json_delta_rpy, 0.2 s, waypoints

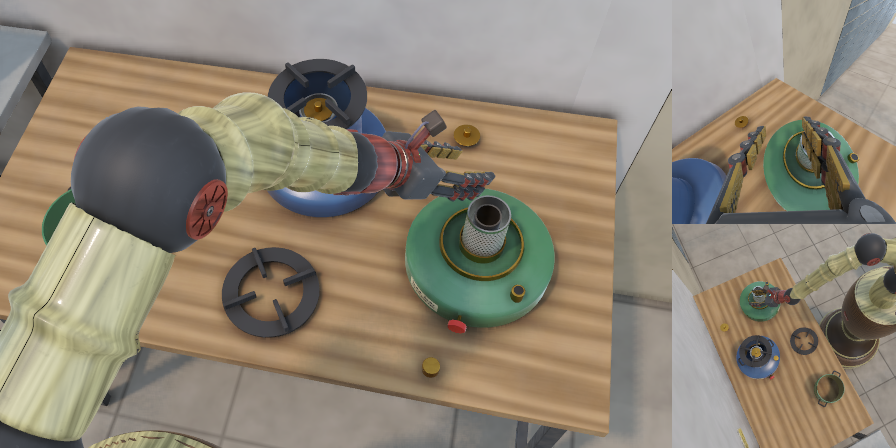R 705 -196 222, 61 -45 -65, -59 -80 0, 59. Camera 54 -287 1151, 45 22 -86, 37 -93 -5

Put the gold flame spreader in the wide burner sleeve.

{"arm": {"position": {"x": 52.5, "y": 13.7, "z": -5.3}, "rotation": {"roll": 2.3, "pitch": 2.4, "yaw": 9.6}, "grip": 0.42}}
